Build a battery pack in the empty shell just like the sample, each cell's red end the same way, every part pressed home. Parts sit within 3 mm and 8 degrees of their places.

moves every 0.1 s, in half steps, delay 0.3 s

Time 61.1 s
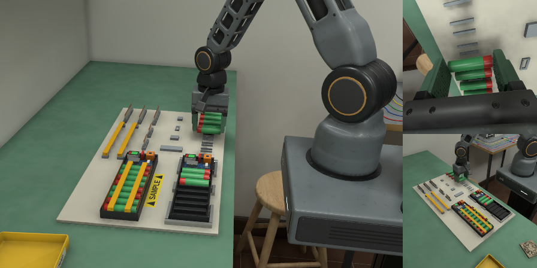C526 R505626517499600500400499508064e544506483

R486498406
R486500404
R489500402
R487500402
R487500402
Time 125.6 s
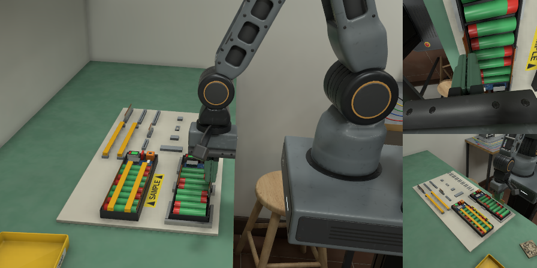C526 R505621445500600494400500508000e548499452

R500512500
R500508502
R499504504
R500502502502500500500
R500504500504500499500
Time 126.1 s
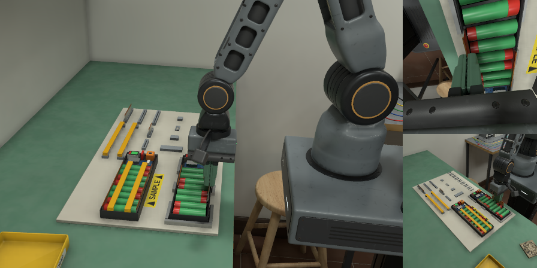C526 R504624445499600494400499508000e545500452

R500506498506500499500
R498508498508500500500
R498510498
R500512500502500500500
R500510500
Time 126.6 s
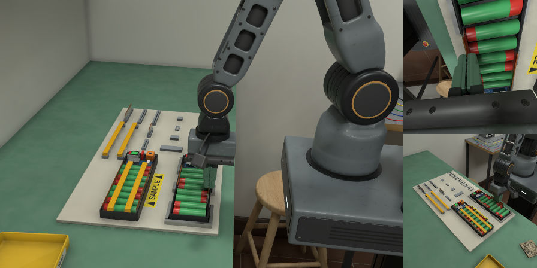C526 R504626445499600498400499508000e543501450

R500508500
hold
hold
R500500500500500500510
R500500500500500500508
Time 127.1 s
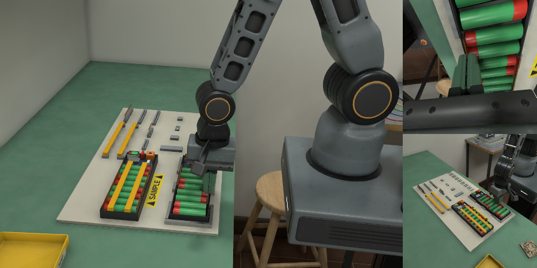C526 R504628445499600500400499508000e541502450

hold
hold
hold
hold
hold
R498490502
